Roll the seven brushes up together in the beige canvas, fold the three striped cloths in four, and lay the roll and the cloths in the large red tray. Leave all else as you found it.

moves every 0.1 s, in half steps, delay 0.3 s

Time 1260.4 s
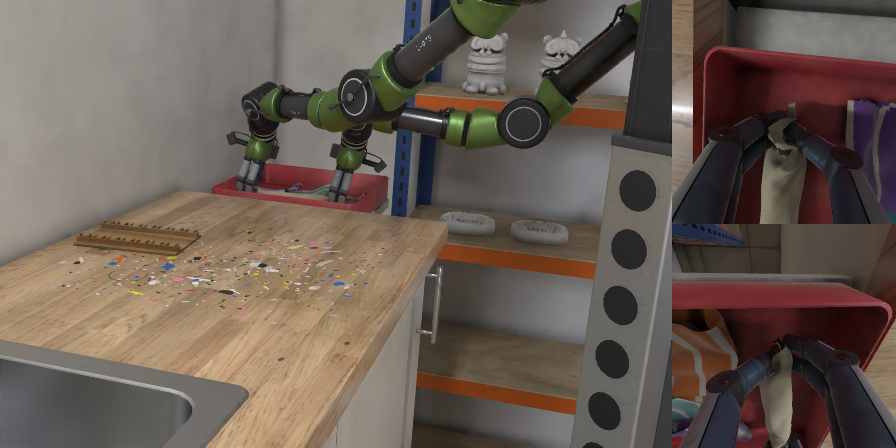C515 R505606681478597495482491402000t500493646i512507648m488506648e598548643 L452606697474596495527512596000t500507646i512495646m488492648e519537618

R504502504
hold
hold
hold
hold
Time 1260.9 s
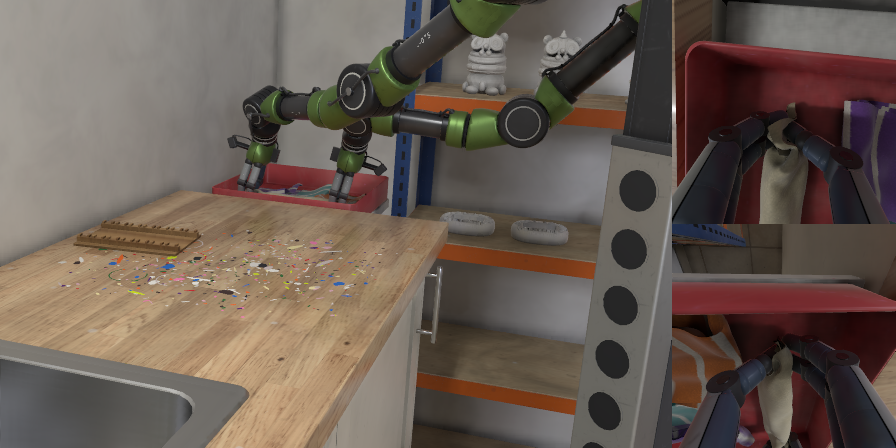C515 R506608682478597495482491402000t500493646i512507648m488506647e598548644 L453608699474596495527512596000t500507646i512495646m488492648e519534620

hold
hold
R504498500498500500500
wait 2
L504496498
hold
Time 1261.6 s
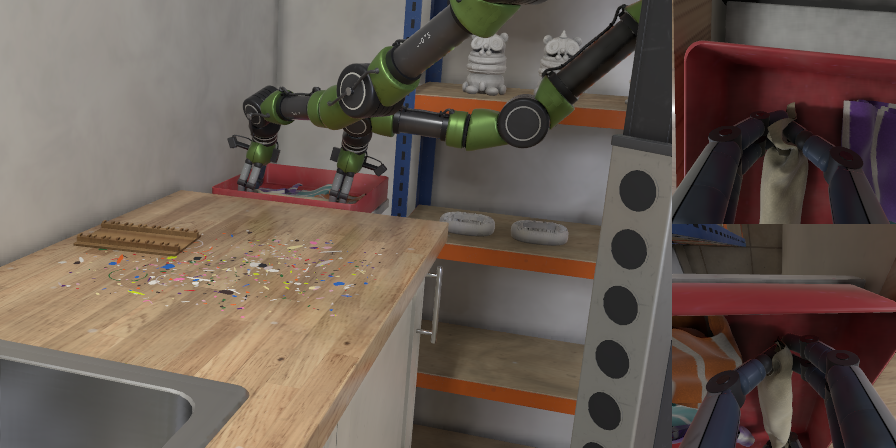C515 R506608682478597495482491402000t500493646i512507648m488506647e598548644 L453608699474596495527512596000t500507646i512495646m488492648e519534620

hold
hold
Rt500512494i500490496m500491496 Lt500490495i500506497m500510495
Rt500499497i500503498m500503498 Lt500503498i500494499m500498497
Rt500483499i500516499m500517499 Lt500517500i500481501m500485499
Rt500478499i500519499m500519499 Lt500522500i500479500m500481499
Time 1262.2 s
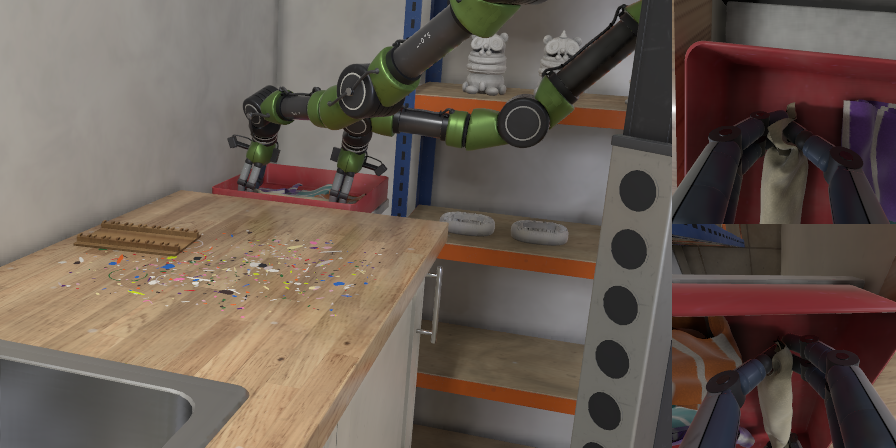C515 R506608682478597494482490402000t500493646i512507648m488506647e598548644 L453608699474596495527512596000t500507646i512495646m488492648e519534620

Rt500479500i500519500m500520500 Lt500520501i500481501m500481500
Rt500489500i500511500m500511500 Lt500510500m500490500
Rt500497500 Li500495500
hold
hold
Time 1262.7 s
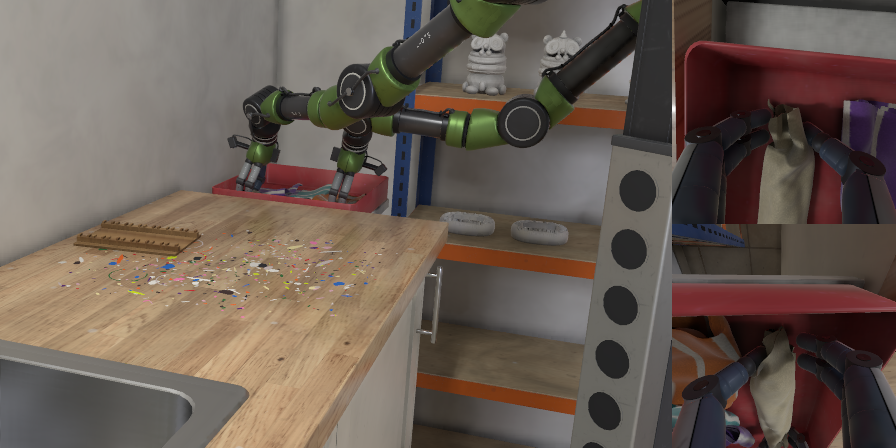C515 R506608682478597494482490402032t500474645i512523647m488523646e598548644 L453608699474596495527512596032t500526645i512477646m488476647e519534620

hold
hold
R506496498 L502494500
R508494497 L500492500
R512490497 L496488502
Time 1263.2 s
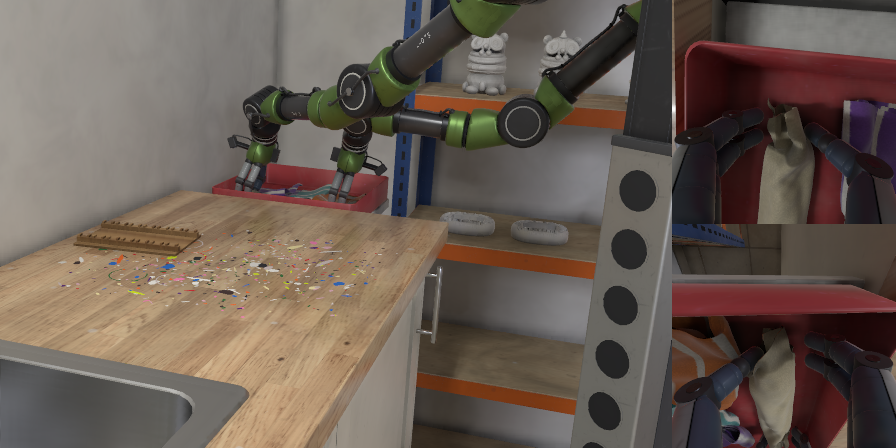C515 R506608682478597494482490402040t500471645i512528647m488528646e598548644 L453608699474596495527512596040t500529645i512472646m488472647e519534620

R514488497 L492484503
R516482497 L490480503
R516476497 L492476503
R514470497 L492468503
R512464497 L496462502
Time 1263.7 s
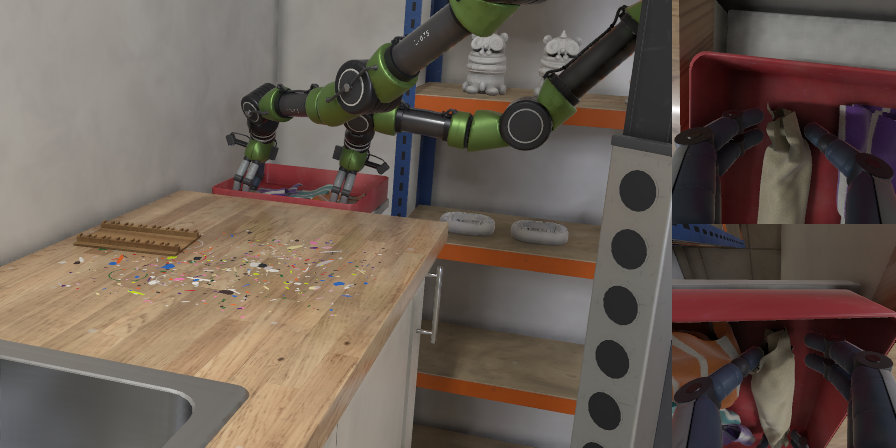C515 R507607682478597494482490402040t500471645i512528647m488528646e600549644 L451607699474596495527512596040t500529645i512472646m488472647e518533621

R510460499 L498458500
R508456499 L500456500
R506456500 L502456498
R504456500 L504454498
R502456500 L506454496
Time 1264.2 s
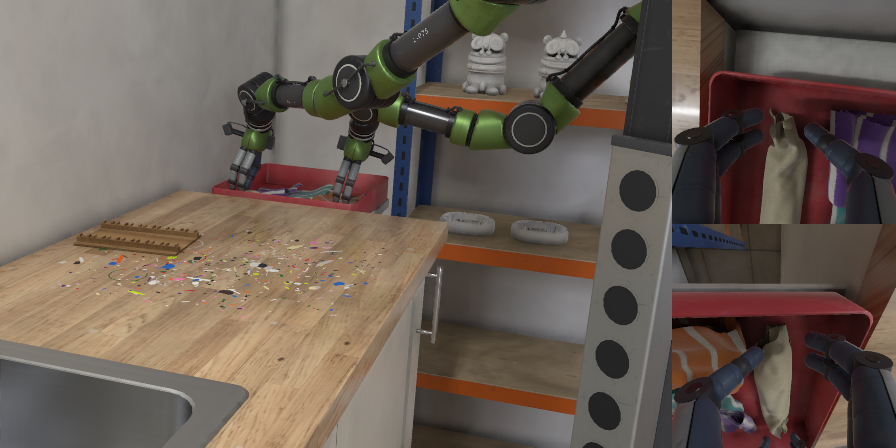C515 R509600682478597494482490402040t500471645i512528647m488528646e602551643 L449600700474596496527512596040t500529645i512472646m488472647e517531622

R502456498 L508454495
R502456498 L508456493
R504458498 L509458491
R504462498 L511460489
R502466498 L511464489
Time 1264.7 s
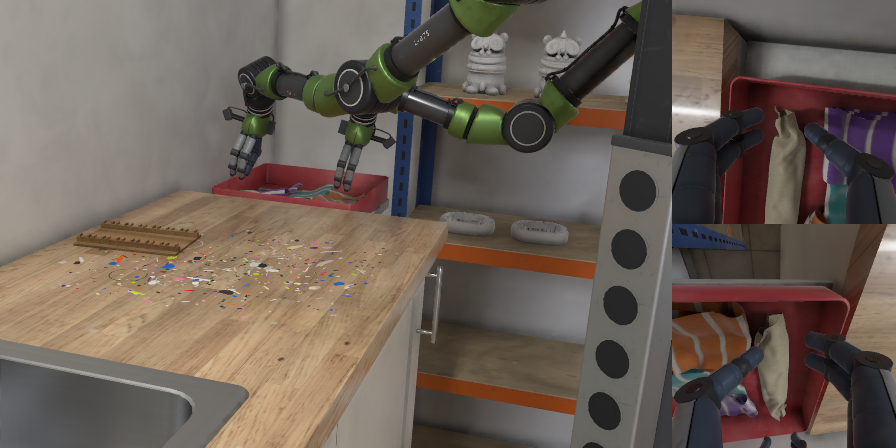C515 R509592682478597494482490402040t500471645i512528647m488528646e601550643 L450592700474596496527512596040t500529645i512472646m488472647e517533621

R502470498 L509470491
R502474498 L509476491
L508484493
hold
hold
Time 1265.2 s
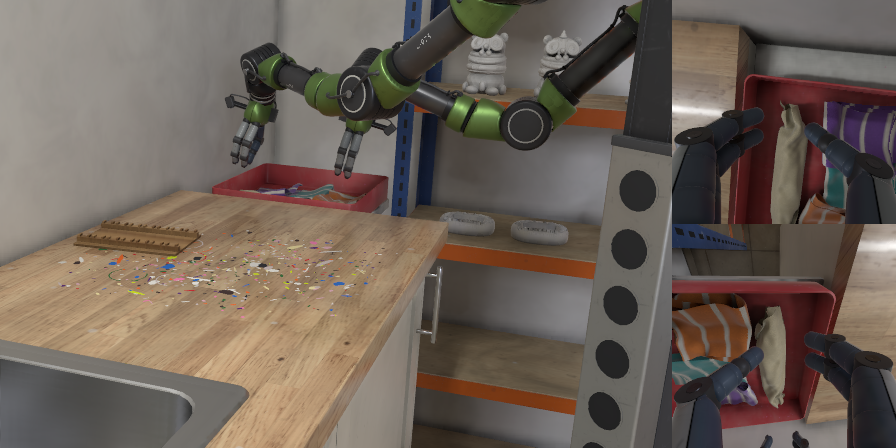C515 R509585681478597494482490402040t500471645i512528647m488528646e600549644 L451585698474596496527512596040t500529645i512472646m488472647e519535619

hold
R504490494t500495500i500505500m500505500 L508488493t500504500i500496500m500495500
R503482488t500487500i500513500m500513500 L513480485t500513500i500487500m500487500
R503470480t500479500i500521500m500521500 L520470471t500520500i500479500m500479500
R502464474t500475500i500526500m500526500 L525464460t500525500i500474500m500474500
R504456468t500474500i500525500m500528500 L531456448t500525500i500475500m500475500
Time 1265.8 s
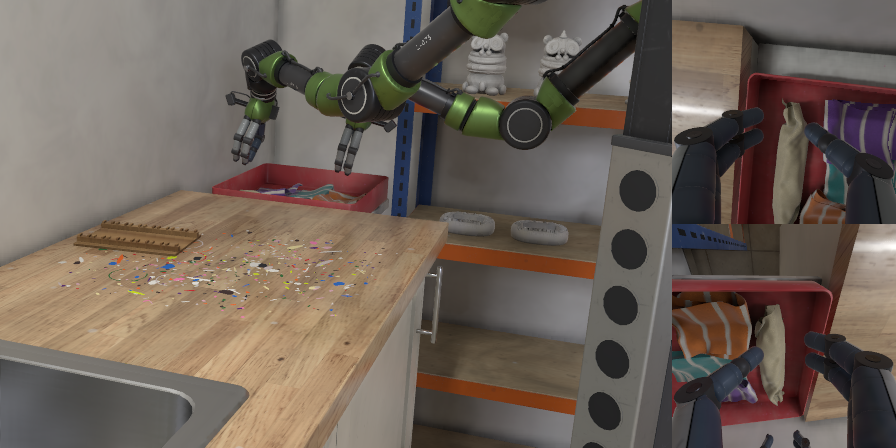C515 R509583681478597494482490402041t500470645i512529647m488529646e599549644 L452583698474596495527512596041t500530645i512471646m488472647e519536619

R503452462502498500500t500476500i500523500m500524500 L534452436t500527499i500477500m500476500
R507452453504494500500t500484500m500515500 L537452419504492498500t500519499m500485500
R510456447508488499500t500491500i500511499m500510499 L536456405508484497500i500489500m500489500
R514460443512484501500t500495500i500506500 L533460394512478495500t500504500i500494499m500494499
R516464443514482501500i500504500m500503500 L529462388512474495500
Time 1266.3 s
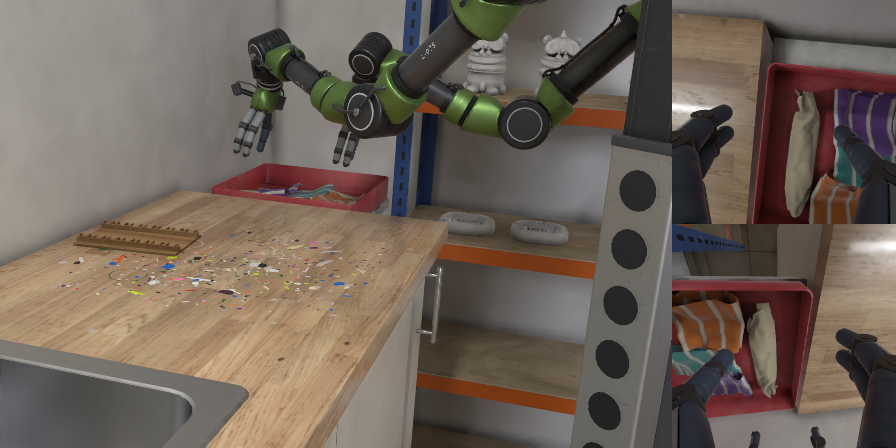C515 R509576676478597494482490402110t500436646i512562647m488564647e598548642 L456576689473596496527511596108t500564646i512438647m488438647e523544613

R518468443514480501500 L526466384512474495500
R520470445512480501500 L522470384512474495500i500499500
R522474446512480501500 L520474382512474495500
R524476446512480501500 L520478382512474495500
R528480446514480499500 L520480382512474495500
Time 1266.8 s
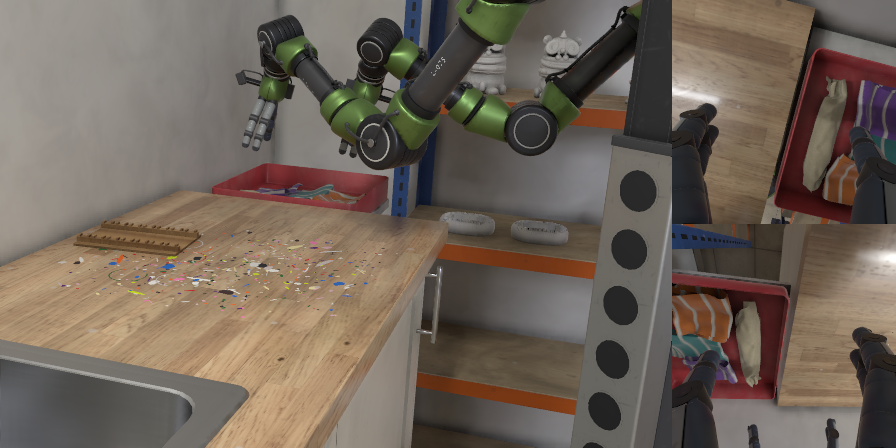C515 R511568665477597500493498400126t500425646i512574647m488574646e600551635 L462568668476597500513503599126t500575645i512427646m488426646e529555600

R530482446514480499500 L522482382514472495500
R534484446516478501500 L522482382512470497500
R538486445516476501500 L524484382510468499500
R544486445516474501500 L526486384508466499500
R549488447516474501500 L527488388508464499500
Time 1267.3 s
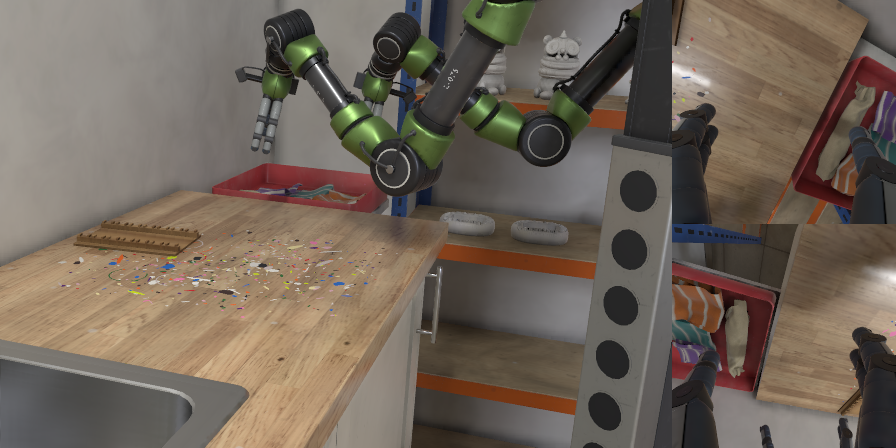C515 R516563654477597506507508401126t500425646i512574647m488574647e604555629 L466563644478597505494493600126t500575645i512426646m488426646e535563586

R549490451516474501500 L525490398508466499500
R547492455514476501500 L522492410506470500500
R542494463512480499500 L519494425504476500500
R536496468508484499500 L516496437504480500500
R526498476506488500500 L513496453502486500500
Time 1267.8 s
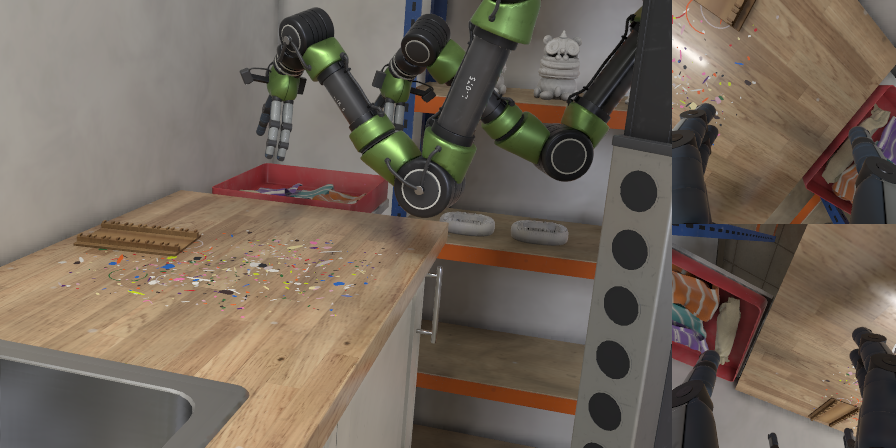C515 R524561643474596513525519405126t500425646i512574647m488574647e614561623 L470561621477597508471486595126t500575645i512426646m488426646e545569574

R521498483504492500500 L510498465502490500500
hold
R508498495502498500500 L503498490500496500500
hold
hold
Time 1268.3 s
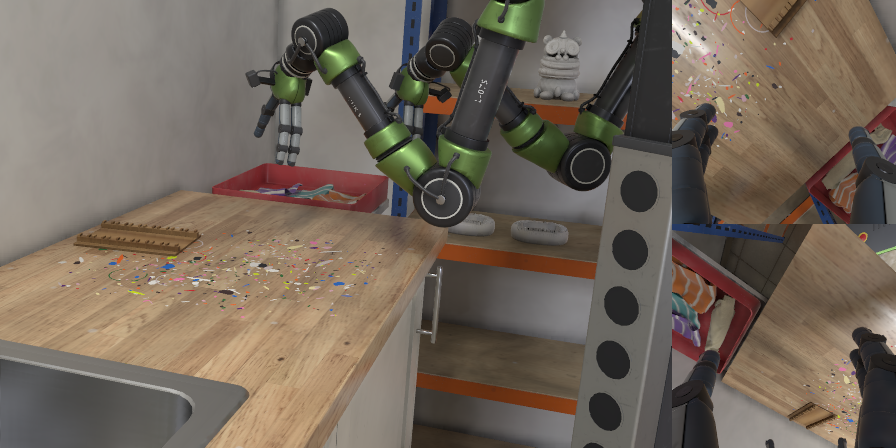C515 R531560637473595516535525410126t500425646i512574647m488574647e620564621 L473560608477597508458483589126t500575645i512426646m488426646e550571569

L504498500
hold
hold
hold
hold
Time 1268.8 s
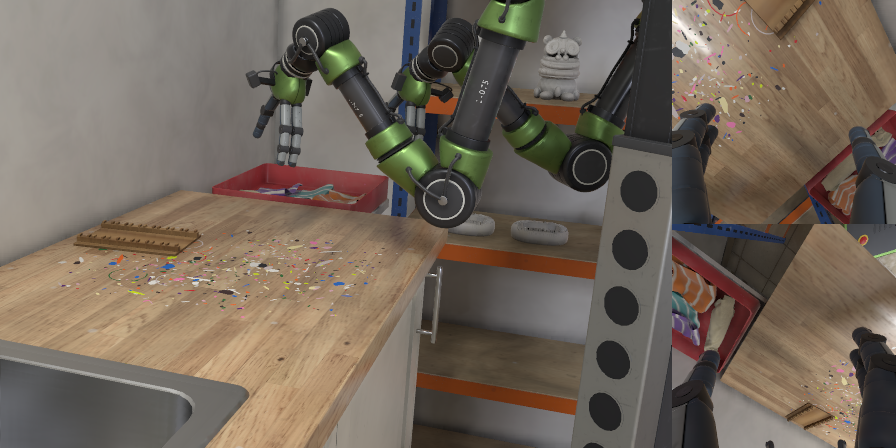C515 R531560636473595516536526410126t500425646i512574647m488574647e621564621 L473560607477597507457483588126t500575645i512426646m488426646e551571569

hold
L502498500
hold
hold
hold
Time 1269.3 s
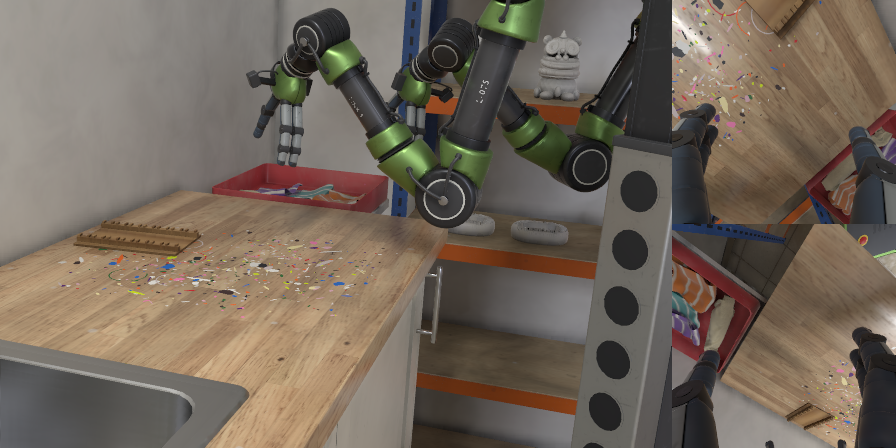C515 R531560636473595516536526410126t500425646i512574647m488574647e621564621 L473560607477597507457483588126t500575645i512426646m488426646e551571569

done
